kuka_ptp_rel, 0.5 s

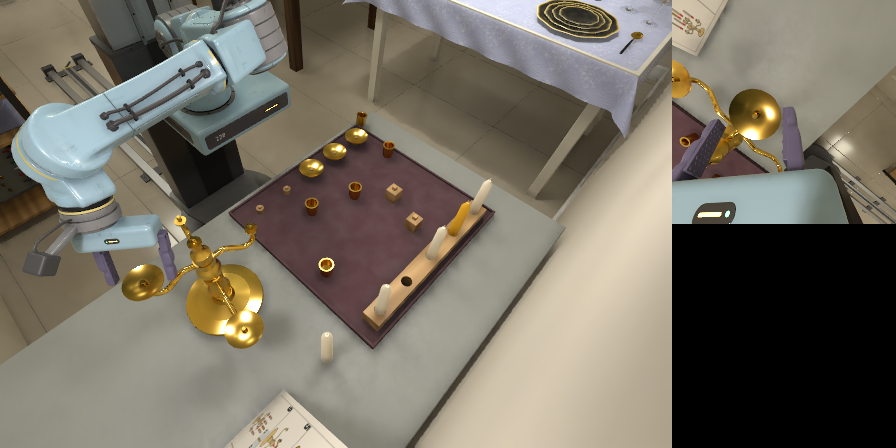R joints 3 67 -86 86 -69 -84 -28, 548 -433 200, 34 -28 -90, -63 -78 1, 72. Torso joints 480. Camera 941 -390 684, -39 42 -82, 72 70 2

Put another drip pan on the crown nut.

PTP_REL {A1 -5.31, A2 -4.01, A3 -5.16, A4 8.09, A5 -1.53, A6 -3.24, A7 -2.38}
SET_torso({t1 0.9})
